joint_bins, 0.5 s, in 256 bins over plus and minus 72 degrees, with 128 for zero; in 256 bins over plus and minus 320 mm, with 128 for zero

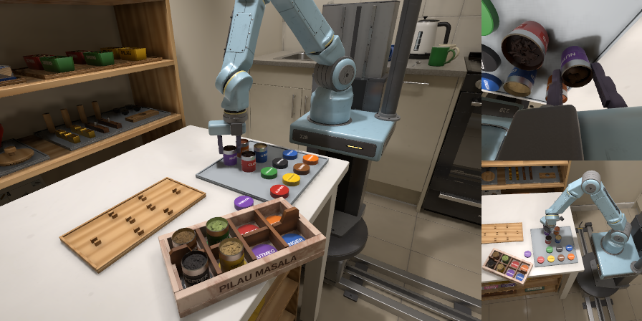R joints 31 37 17 119 -31 31 -44, 480 -141 57, 1 -1 -100, 63 -77 1, 40. Torso joints 460. Base. Camera 1078 299 400, -72 -52 -46, -56 82 -3

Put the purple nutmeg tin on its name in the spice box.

123 119 135 117 131 151 122 108 128 128 128 128
